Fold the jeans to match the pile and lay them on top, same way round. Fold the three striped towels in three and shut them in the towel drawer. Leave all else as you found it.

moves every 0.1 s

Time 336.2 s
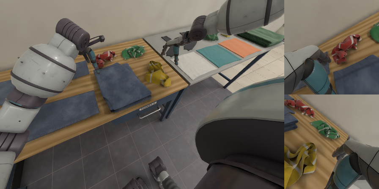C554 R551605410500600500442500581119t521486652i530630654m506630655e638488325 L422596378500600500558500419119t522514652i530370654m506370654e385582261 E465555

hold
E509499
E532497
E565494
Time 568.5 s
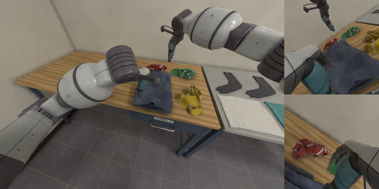C543 R552578434497599487526513596071t521512654i530603654m506603654e607526316 L502582349503599512474513404075t521490653i530394654m506394654e391587312 E505545

R487517492 L523514505498500501500
R488518493502500500500 L521514504498500501500
R488519493503500500500 L519515503497500500500
R488520493503500499500 L516516502497500500500e513505503
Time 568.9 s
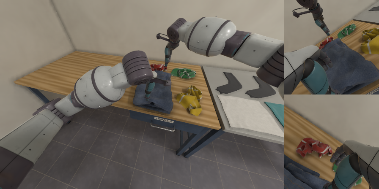C543 R548585431497600491526510596071t521512654i530603654m506603654e609530315 L510588350502600509474509404075t521490653i530394654m506394654e400590315 E505545

R487522492504500499500e504507498 L515517501496500501500
R486524491505500499500e504506498 L513518501496500501500
R489525492505500499500e505510497 L511519501495500501500
R492527494504500499500e504513498 L507521500495500501500
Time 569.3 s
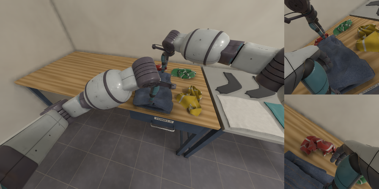C543 R542596428499600498526502596071t521512654i530603654m506603654e611534315 L516597351500600502474501403075t521490653i530394654m506394654e405593316 E505545

R496528497503500499500 L504522500
R500527500 L501522499
R501520503 L499517499
R501516502 L499513498
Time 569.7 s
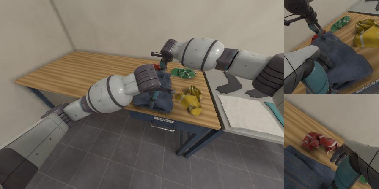C543 R542605428500600500526500596071t521512654i530603654m506603654e611538314 L517604350500600500474500403076t521490653i530394654m506394654e405597313 E505545

R500510501t500501499 L500508499
hold
R501506501
Rt501501500 Lm500501500
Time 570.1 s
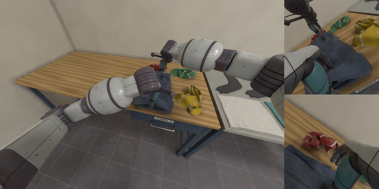C543 R542606428500600499526501596071t521512653i530603654m506603654e610539315 L517605350500600501474501403076t521490653i530393654m506393654e404598312 E505545

hold
Rt501502501
L499502499i501502500m500502500
Rt501503501 L498503497
L498503494m500502501
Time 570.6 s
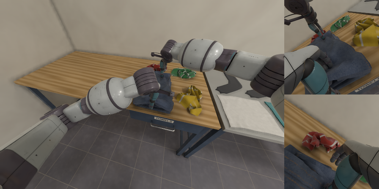C543 R542606428500600499526501596071t521512653i530603654m506603654e610539315 L516605349500600501474501403076t521490653i530393654m506393654e404598312 E505545

L497503491
L497504490i500504501
L497504490498500501500m500503500
L497505489
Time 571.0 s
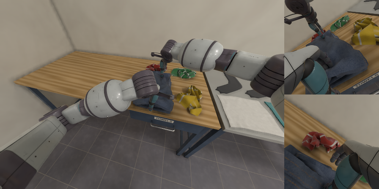C543 R542606428500600499526501596071t521512653i530603654m506603654e610539315 L515605345500600501474501403079t521490653i530392655m506390655e403599311 E505545

Rt502504500 L497505489i499506500m500506499e496500497
L496506488i499507500m500508499
L496506487m500511499
L496507487i500508500m500513499
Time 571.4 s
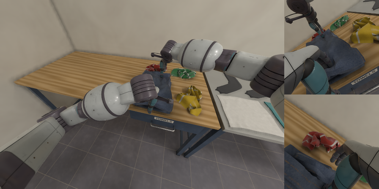C543 R542607428500600499526501597074t522509653i530603654m506603654e610540315 L514606342500600502474502403082t521490653i529390655m505386655e401600310 E505545

Rt501507500 L497506487i500510500m501515499
Rt501509500 L497506486i501510500m501517499
L496507486i501510499m500519498
Rt500510500 L496507487m500515498
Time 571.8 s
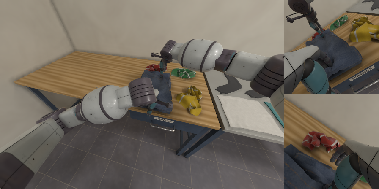C543 R542607428499600499526502597076t522507653i530603654m506603654e610540315 L513607338501600503474503403079t521490653i530390654m506391655e400601308 E505545

Rt500512500 L496507486i501512500m500516498
Rt500515500 L497507487i501513500m499517497
Rt500518500 L497507489i501514500
Rt500519499 Li500515500m499517497
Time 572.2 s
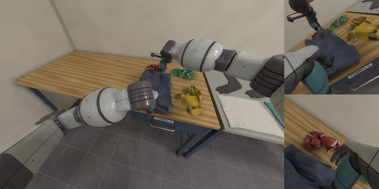C543 R542607428499600498526502596078t522505653i530603654m506603654e610540315 L512607335501600503474503403079t521490653i530390654m506391654e400602307 E505545

Rt500521499 Li500516500m499518497
Rt499522499 Li501517500m499519497
Rt499523499
Rt499525499 Li501518500m499520497
Rt500526499 L500505496i501519500
R504505504t500527498 L501505501495500501500m499521497
R504505505503500499500t500528498 L502504506i501519499
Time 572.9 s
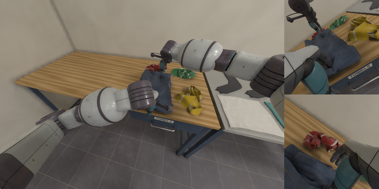C543 R542607428499600498526502596076t522507653i530603654m506603654e610540315 L513607336501600502474502403076t521490653i529393655m506394654e400602308 E505545

R505505506t500529498 L504501509494500502500e506495508
R505505506504500498500t500529498 L504496511
R505504505t500530497 L504489511m500501500e507487512
R504503505t500530497 L503483509i500512499m500495501e502478515
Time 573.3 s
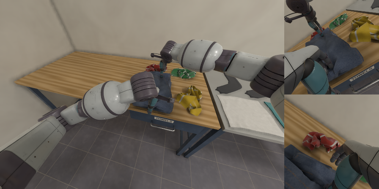C543 R542607428500600500526500597072t521511653i530603654m506603654e611540315 L514604340499600498474498403064t521490653i531399655m505412652e403598311 E505545

R504500505 L502480505499501500500i499510499m501487502e496470517
R504495504 L500481502501501500500i499509499m501485502e491468516
R505486504t500522497 L497482500503501499500i499508499e490472511
R505479503t501512498 L496482500504500499500i500497501m500494501e491481506
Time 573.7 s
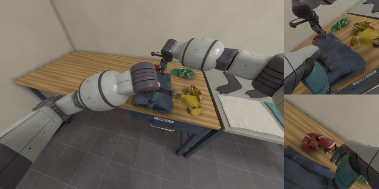C543 R543603429501600501526499596049t521534651i530603654m506603654e611538314 L514596341500600500474500404068t521490653i530407654m506396654e400586317 E505545

R504475501t500497500 L495483500504500499500i500489501e494487503
R504476500500500500500t500481502 L494485500503500499500i500489500
R505480500499500500500t500478502 L493487501502500499500i500493500
R506482501498500500500t500482502e502488498 L491488502502500499500i500497500
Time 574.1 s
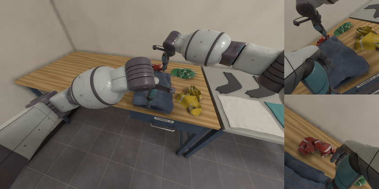C543 R545594429501600501526499597061t521522652i530603654m506603654e612534314 L511590341501600505474505404075t521490653i530396654m506394655e397582318 E505545

R508483500498500501500 L489489502502500499500
R509483499498500501500 L487489502502500499500
R511484499 L485489502502500500500
R513484500498500500500 L483490503
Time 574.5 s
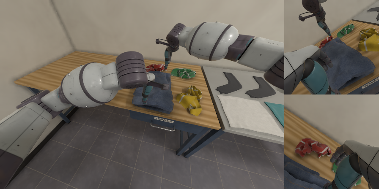C543 R549587429500600499526501596070t521513653i530603654m506603654e614530312 L506585342502600509474509404075t521490653i530394655m506394655e392579316 E505545

R515485499 L481491503501500500500
R516486499498500501500 L478491504502500499500
R517487499498500501500 L476492503
R518487499e507492495 L475493503502500500500e473491486
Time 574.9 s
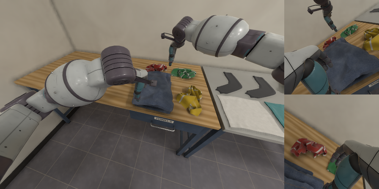C543 R555581428499600496526504596070t521513653i530603654m506603654e617528310 L497581344503599511474511404075t521490653i530394655m506394655e382577311 E505545

R520488499498500500500e508490493 L474494504
R520490498e508494494 L474494504501500499500
R516492499 L478496503501500499500
R511497499499500500500 L485500501
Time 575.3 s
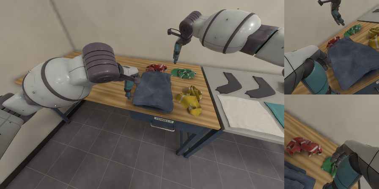C543 R563577428499600494526506596070t521513653i530603654m506603654e620526308 L488579345504599513474513404075t521490653i530394655m506394655e371574304 E505545

L493499502
hold
hold
R500500500
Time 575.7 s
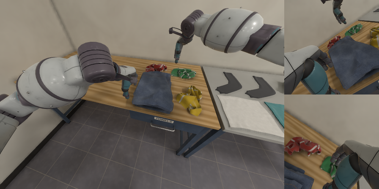C543 R564576428499600494526507596070t521513653i530603654m506603654e621525308 L485579345504599513474513404075t521490653i530394655m506394655e369573303 E505545

B502499498
B511494488
B525486474
R505504503499500501500 B538479461
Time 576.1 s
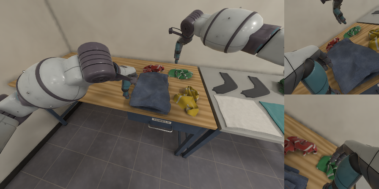C543 R565574428500600494526505596070t521513653i530603654m506603654e622526310 L485578346504599514474514405075t521490653i530394655m506394655e371574304 E505545

B545474454
B545474454
B539478460
B527485472
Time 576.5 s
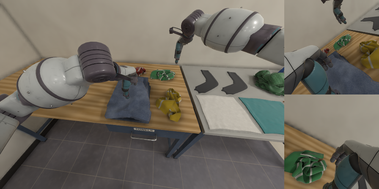C544 R564577427498600493526508596070t521513653i530603654m506603654e619525306 L485579345503599512474513404075t521490653i530394655m506394655e368573301 E505545

B512493487
hold
hold
hold
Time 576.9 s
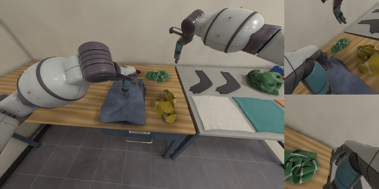C543 R564576428498600493526507596070t521513653i530603654m506603654e620525308 L485579345503599513474513404075t521490653i530394655m506394655e369573303 E505545

hold
hold
hold
hold
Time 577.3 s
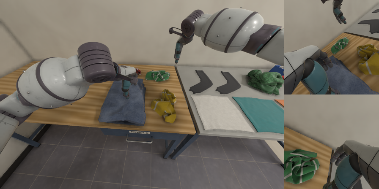C543 R565576428498600493526507596070t521513653i530603654m506603654e620525307 L485579345504599513474513404075t521490653i530394655m506394655e369573302 E505545

hold
hold
hold
B504500500
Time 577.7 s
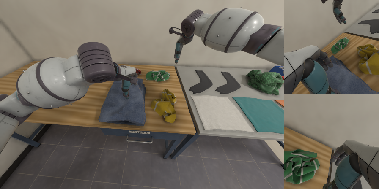C543 R565576428498600493526507596070t521513653i530603654m506603654e621525308 L485579346504599513474514404075t521490653i530394655m506394655e370573303 E505545

B515500500
B528500500
B535500501
B530500501
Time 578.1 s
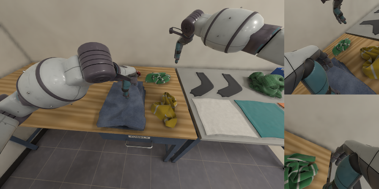C543 R565575428498600494526507596070t521513653i530603654m506603654e621526308 L485579346504599513474514405075t521490653i530394655m506394655e370573303 E505545

B516500500
hold
hold
hold
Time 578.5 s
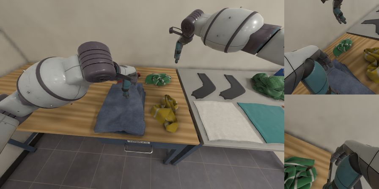C543 R565575428498600493526507596070t521513653i530603654m506603654e620525309 L485578346504599513474513404075t521490653i530394655m506394655e370573303 E505545

hold
hold
hold
hold
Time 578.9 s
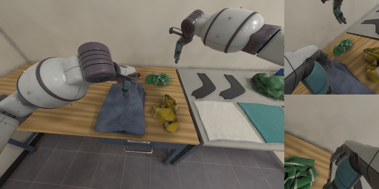C543 R565577428498600493526507596070t521513653i530603654m506603654e620525307 L485579345504599513474513404075t521490653i530394655m506394655e369573302 E505545

hold
hold
hold
R498505506500501500500t500505500i500496500m500497500
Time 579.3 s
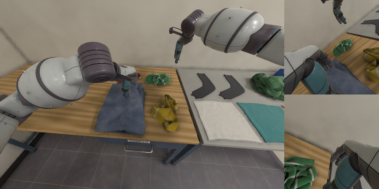C543 R565576428498600493526507596070t521513653i530603654m506603654e621525308 L485579345504599513474514404075t521490653i530394655m506394655e369573303 E505545

R496508511501502500500t500507500i500495500m500495500
R493514517502504499500i500495500m500495500
R491518521502505499500t500504500i500495500m500495500
R490522522502505499500t500503500i500495500m500495500
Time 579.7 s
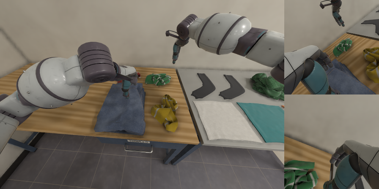C543 R562581434499600495531505595058t521519653i530598654m506598654e614528312 L485579346504599513474514404075t521490653i530394655m506394655e369573303 E505545

R491522522503505499500t500506499m500498500
R492523521503505499500t500499500i500499500m500499500e479507511
R493523519503505499500t500501500i500499500m500499500e479507511
R494522519503505499500t500499500
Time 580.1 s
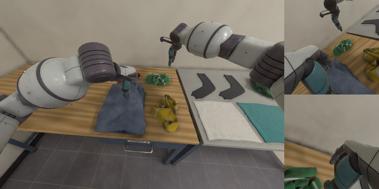C543 R559590442499600497537503593053t521522653i530595654m506595654e605532318 L485579346504599513474513404075t521490653i530394655m506394655e369573303 E505545

R494525518502506499500
R494526518502506500500
R494526517501507500500
R496527515501507499500
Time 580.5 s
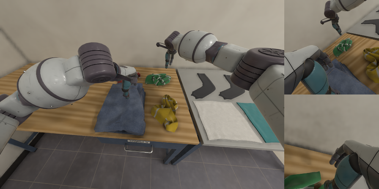C543 R556601451499600499546501589052t521522653i530594654m506594654e594538322 L485579346503599513474513404075t521490653i530394655m506394655e369573303 E505545

R495527514501506499500
R497523511501505500500
R498517508501504500500
R499508504
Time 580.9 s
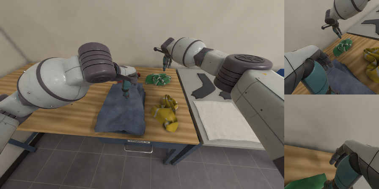C543 R555611455499600499553501585052t521522653i530594654m506594654e584544325 L485579346504599513474513404075t521490653i530394655m506394655e370573303 E505545

hold
hold
hold
R499502500500503500500
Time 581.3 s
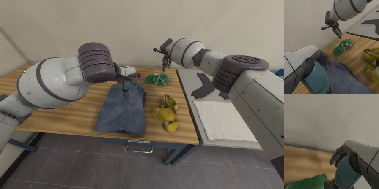C543 R555612456500600500553500585052t521522653i530594654m506594654e583544326 L485579346504599513474513404075t521490653i530394655m506394655e369573303 E505545

R498504501500506500500
R496507501500509500500
R495509501500511500500e480501505
R496510501500512499500
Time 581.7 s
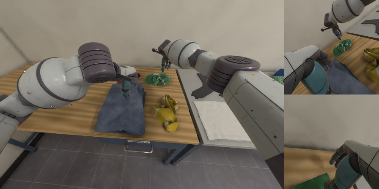C543 R554614456499600500561500579052t521522653i530594654m506594654e578545327 L485579346504599513474513404075t521490653i530394655m506394655e369573303 E505545

R497510501500511499500
R498513500500508499500
R500514500500505500500
R500511500
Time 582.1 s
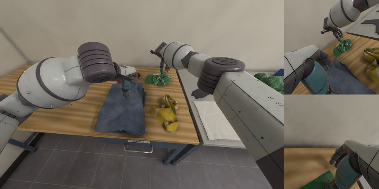C543 R553619456500600500572500570052t521522653i530594654m506594654e570548328 L485579345504599513474513404075t521490653i530394655m506394655e370573303 E505545

R500508500
R500505500
hold
hold
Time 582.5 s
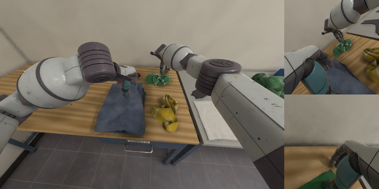C543 R553622456500600500572500569052t521522653i530594654m506594654e569549328 L485579345504599513474513404075t521490653i530394655m506394655e369573303 E505545

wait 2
R500502500
R500503500
R500503500
R500502500
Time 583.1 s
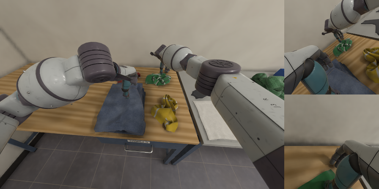C543 R553622456500600500572500569052t521522653i530594654m506594654e569550328 L485579345504599513474513404075t521490653i530394655m506394655e369573303 E505545

R500503500
R500503500
R500503500
R500502500
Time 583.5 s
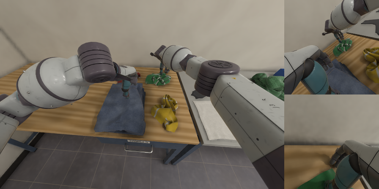C543 R553624456500600500572500569052t521522653i530594654m506594654e568550328 L485579345504599513474513404075t521490653i530394655m506394655e369573303 E505545

hold
R500501500
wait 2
Rt500501500m500499500
R499501500t500504500i500496500m500496500
R499501499t500505500m500495500
R498501498i500496500m500495500
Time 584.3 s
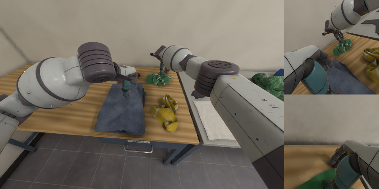C543 R552624456500600500572500569046t521524653i530591654m506591654e569550328 L485579346504599513474513404075t521490653i530394655m506394655e369573303 E505545

R498501498t500504500i500496500m500495500
R498501499t500503500i500496500m500495500
R499501499t500503500i500496500m500495500
R498502498t500503500i500496500m500495500
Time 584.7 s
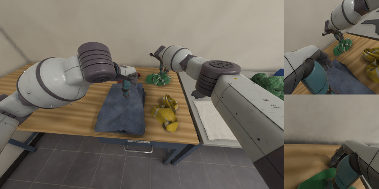C543 R552624455500600500573500569037t521528653i530586654m506585654e570550328 L485579346504599513474513404075t521490653i530394655m506394655e369573303 E505545

R498502498t500504500i500496500m500495500
R498502498i500496500m500495500
R498503498t500503500i500496500m500495500
R498503498t500503500i500496500m500495500
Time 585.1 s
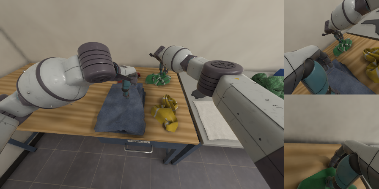C543 R551624454500600500573500569027t522533653i530581654m506579654e571550328 L485579346504599513474514404075t521490653i530394655m506394655e369573303 E505545

R498503498t500503500i500496500m500495500
R498503498t500503500i500496500m500495500
R497503498t499503501i500496500m500495500
Ri500496500m500495500
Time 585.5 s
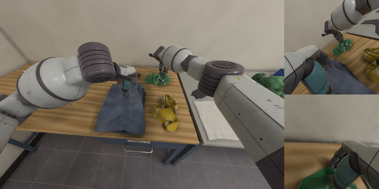C543 R550624453500600500573500569016t522538653i530576654m506572655e572550328 L485579346504599513474514404075t521490653i530394655m506394655e369573303 E505545

R498503499t500502501i500495500m500495500
R498504498t500504500i500495500m500495500
R498504498t500504500i500495500m500495500
Rt500504500i500495500m500495500
